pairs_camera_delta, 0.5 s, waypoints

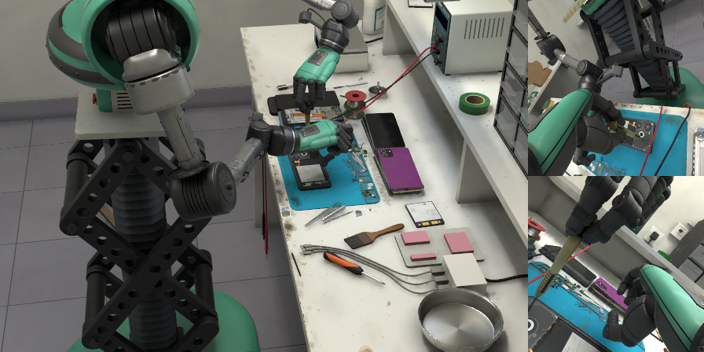R 175 -51 1917, 60 52 61, 74 -66 -16, 16, tips 17 25 106, 17 68 107, 6 44 74, -10 41 66, -21 39 60. L 100 -159 1945, 0 86 51, 67 -38 64, 6, tips 15 -36 124, 23 -56 125, 6 -57 125, -10 -42 58, -22 -41 53. Base. Camera 1888, -1 -81 -58

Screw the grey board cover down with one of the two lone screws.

R: position x=-1 y=+0 z=-1 thumb thumb_x=+0 thumb_y=+0 thumb_z=+1 index index_x=+0 index_y=+0 index_z=+0 middle middle_x=+0 middle_y=+0 middle_z=+0 ring ring_x=+0 ring_y=+0 ring_z=+0 little little_x=+0 little_y=+0 little_z=+0 | L: position x=+2 y=+2 z=-1 rotation rx=+0.4 ry=+45.5 rz=+31.4 grip=-6 thumb thumb_x=+1 thumb_y=-11 thumb_z=-3 index index_x=-1 index_y=+6 index_z=-2 middle middle_x=-1 middle_y=+5 middle_z=-2 ring ring_x=+0 ring_y=+0 ring_z=+0 little little_x=+0 little_y=+0 little_z=-1 | base forward=+0 left=+0 turn_left=+0.0
